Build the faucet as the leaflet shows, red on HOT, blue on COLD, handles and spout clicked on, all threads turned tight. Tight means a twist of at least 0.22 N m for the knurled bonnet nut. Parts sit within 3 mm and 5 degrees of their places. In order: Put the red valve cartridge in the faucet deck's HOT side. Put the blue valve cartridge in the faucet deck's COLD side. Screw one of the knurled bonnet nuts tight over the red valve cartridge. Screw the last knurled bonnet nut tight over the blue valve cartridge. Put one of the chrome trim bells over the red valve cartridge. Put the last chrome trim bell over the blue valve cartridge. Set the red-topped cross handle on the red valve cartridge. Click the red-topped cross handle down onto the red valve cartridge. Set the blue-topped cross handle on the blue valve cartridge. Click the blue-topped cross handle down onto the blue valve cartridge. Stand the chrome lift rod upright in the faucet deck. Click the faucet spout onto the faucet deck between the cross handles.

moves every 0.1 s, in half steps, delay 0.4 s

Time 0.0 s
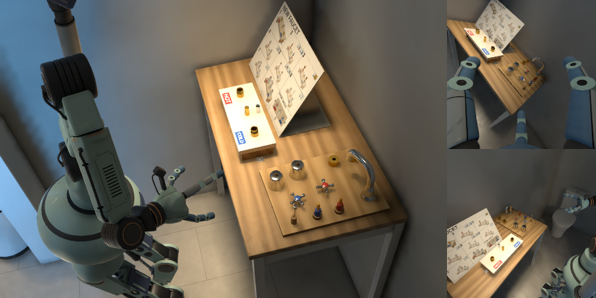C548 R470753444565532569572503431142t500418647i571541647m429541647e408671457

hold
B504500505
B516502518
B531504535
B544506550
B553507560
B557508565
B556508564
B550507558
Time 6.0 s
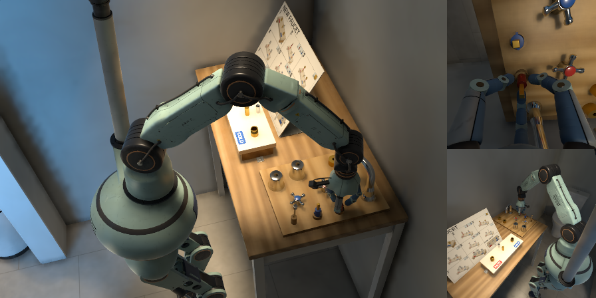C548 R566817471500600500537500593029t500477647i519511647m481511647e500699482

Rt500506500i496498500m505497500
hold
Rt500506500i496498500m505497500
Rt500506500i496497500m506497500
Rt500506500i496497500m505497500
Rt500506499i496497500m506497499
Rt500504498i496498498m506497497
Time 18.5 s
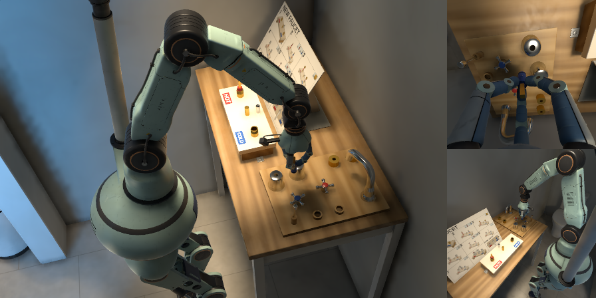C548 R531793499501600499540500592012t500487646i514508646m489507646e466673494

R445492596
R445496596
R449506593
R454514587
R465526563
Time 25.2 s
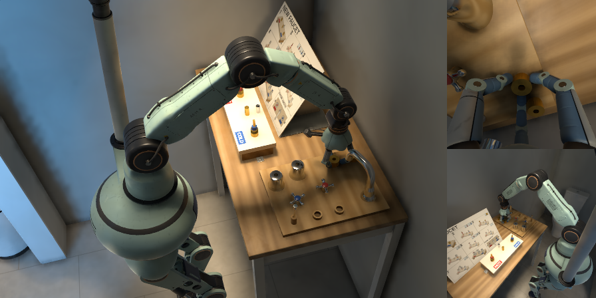C548 R569822518500600500567500574033t500476647i521512647m478512647e503705505

Rt500517492i478488488m519489489
R499496502500498500500t500515493i480489489m518489490
R495476506500494500500
R487454514500484500500
R467440533500460500500i481489490
R447438553500436500500t500516493i480488489m519488489
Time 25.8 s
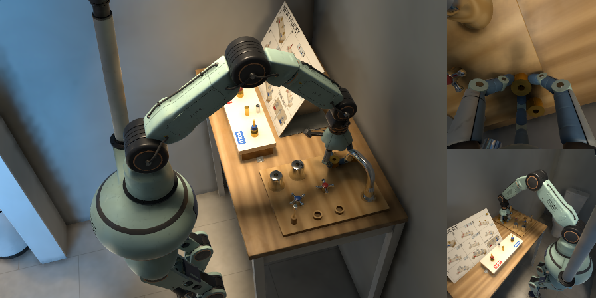C548 R569822518500600500567500574029t500477646i519511647m480511647e503705505

R437440566500422500500t500518492i478487487m522487487
R433448571502416501500t500520491i475485485m524485485
R429454573501412503500t500521490i474485484m525485484
R427458574499410502500
R427462574500410500500
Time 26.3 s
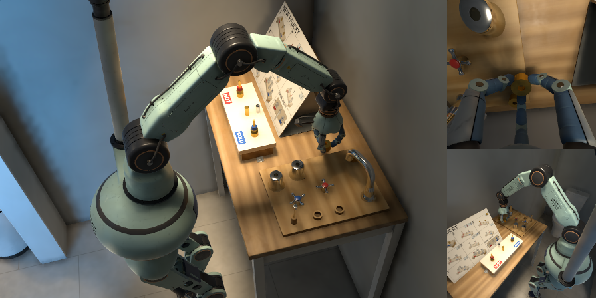C548 R559808529501600500529500596029t500477646i519511646m480511646e492693508

R426464576502410501500
R428466577501408503500
R428468577499408502500
R426470576500408500500
R425474578502408501500
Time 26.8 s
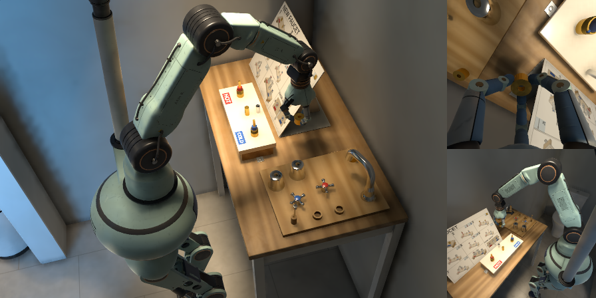C548 R539796549501600500447500585028t500478646i519511646m481511646e477683513

R425476578501406503500
R425478578501406503500
R425482578502406501500
R425488578502406501500
R429496575499410502500m524484484
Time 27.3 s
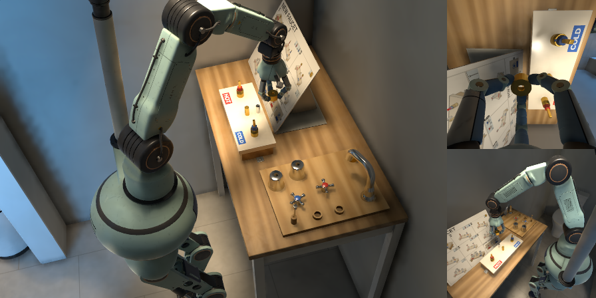C548 R518789571500600500401500513028t500478646i519511646m481511646e467679519

R436506568499420502500
R454520549502442501500
R472528529502464501500
R488518512502484501500
R497506503
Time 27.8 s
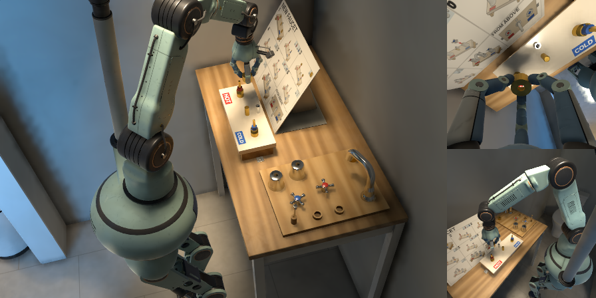C548 R498786591500600499425500434028t500478646i519511646m481511646e460680527

hold
hold
R500506500
R498514499
R498526499
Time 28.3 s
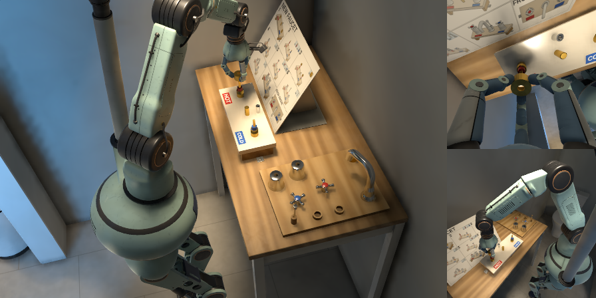C548 R494790595500600500437500423028t500478646i519511646m480511646e460681530

R500536500
R500542500i475484484
R500542500
R500538500
R500528500500504500500
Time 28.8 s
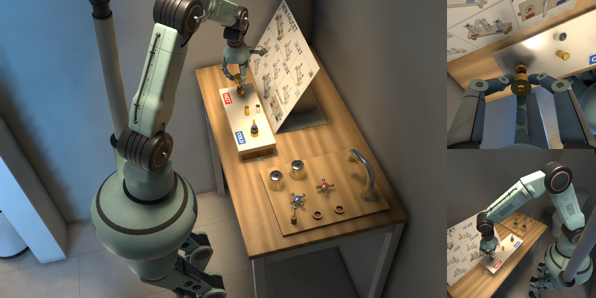C548 R494796595500600500437500423028t500478646i519511646m480511646e461683532

R500514500500530500500
R500504500500562500500
R500504500500590500500
R500504500500608500500i474486484m523482484
R500502500500616500500
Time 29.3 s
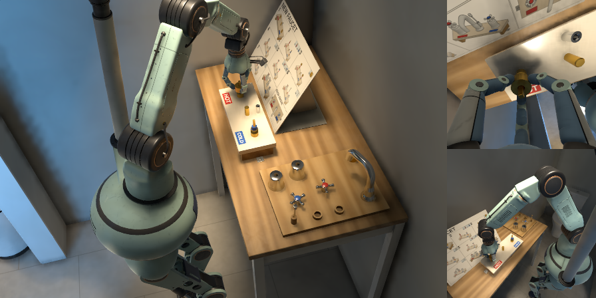C548 R494804595500600500430500429028t500478646i519510646m481512646e464686536

R500502500500618500500
R500504500500618500500
R500504500499620502500
R500502500499620502500
R500502500498618499500
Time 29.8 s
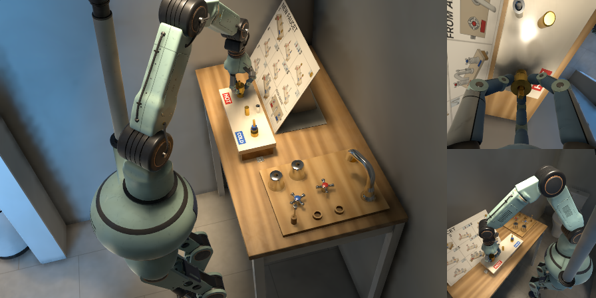C548 R494804595500600500402500518028t500478646i519510646m481511646e463686535

R500504500498618499500
R500504500500620500500
R500502500500618500500
R500502500500616500500
R500504500500616500500
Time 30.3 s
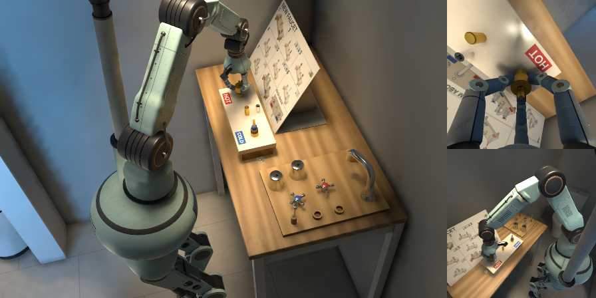C548 R494804595500600500472500596028t500478646i519510646m480511646e463686536

R500502500500618500500
R500502500500620500500
R500504500500620500500
R500504500500618500500
R500502500500618500500
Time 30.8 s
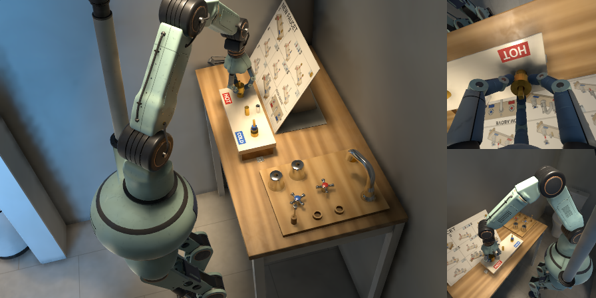C548 R494804595500600500572500569028t500478646i519510646m480511646e463686536

R500502500500616500500i476485485
R500504500500620500500
R500504500500620500500
R500502500500618500500
R500502500500616500500
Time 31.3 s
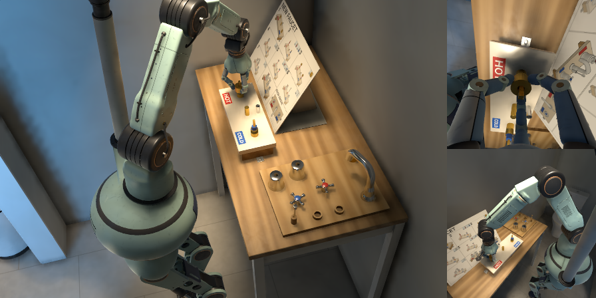C548 R494804595500600500594500466028t500478646i518510646m480511646e464686536

R500504500498614499500
R500502500498602499500
R499502502500578500500
R499502502500544500500
R499502502500516500500
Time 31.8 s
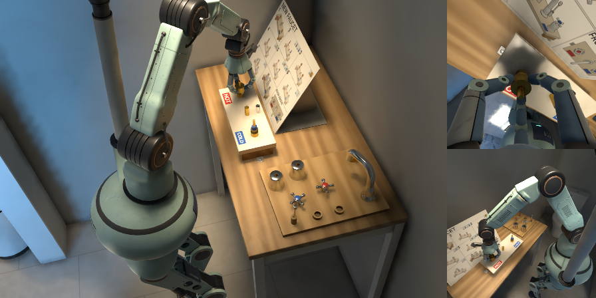C548 R494804595500600500513500401028t500478646i519510646m480511646e464686536

hold
hold
R499504502500498500500t500516493i481489490m519486489
R499504502500494500500t500506498i493496497m507495497
R499502502500492500500t500499500i501500500m499500500
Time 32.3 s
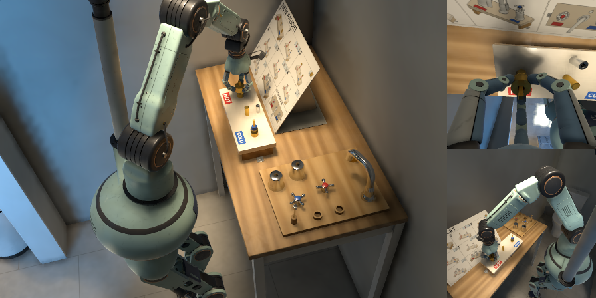C548 R494804595500600500476500403028t500478646i519510646m480511646e464686536

R499502502500486500500t500497500i503501500m497502500
R500504500500462500500t500496500i504501500m497502500
R500502500500436500500
R500500500500412500500
R500498500500394500500i502502500m499501500
R500498500500386500500t500499500
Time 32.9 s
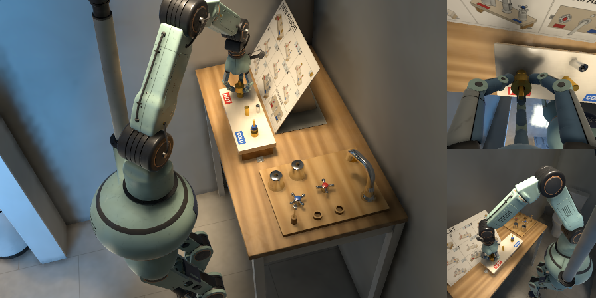C548 R494805595500600501485501401034t500475646i521512647m478512646e464686536

R500500500500384500500m499501500
R500500500500384500500
R500500500500384500500
R500500500500384500500
R500500500500386500500
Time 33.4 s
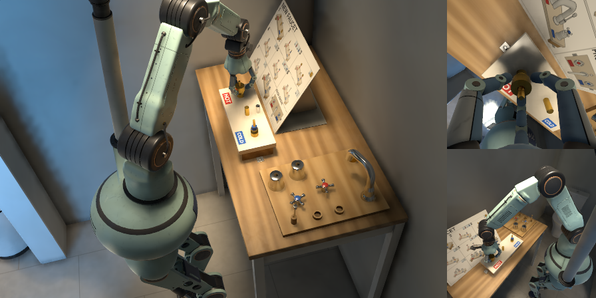C548 R494805595500600500570500428039t500473646i524513647m476514646e464686536

R500498500499386502500
R500498500499384502500
R500500500502384501500
R500500500502384501500
R500500500500384500500
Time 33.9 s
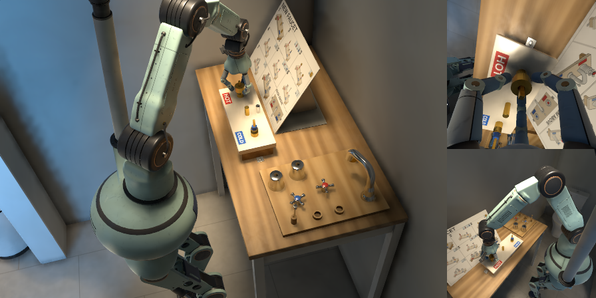C548 R494805595500600500596500528040t500472646i525514647m476514646e464686536

R500500500500384500500
R499500502500384500500
R500500500500384500500
R500500500500384500500
R500500500500384500500
